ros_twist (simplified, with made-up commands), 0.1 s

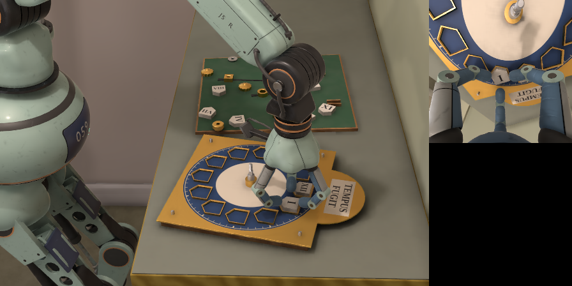R 548 -262 34, -1 1 -100, 85 53 0, 34, tips 0 -25 132, 22 12 132, -22 12 132. Base. Camera 597 -1147 781, -16 80 -57, 99 16 -5

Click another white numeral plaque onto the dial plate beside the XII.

twist: {linear: {x: 0.000, y: 0.000, z: 0.000}, angular: {x: 0.00, y: 0.00, z: 0.00}}
gripper: {position: 0.026}
thumb: {thumb_x: 0.000, thumb_y: 0.059, thumb_z: 0.000}
index: {index_x: -0.043, index_y: -0.023, index_z: 0.000}
middle: {middle_x: 0.050, middle_y: -0.038, middle_z: 0.000}
cmd_vel: {linear: {x: 0.000, y: 0.000}, angular: {z: 0.00}}
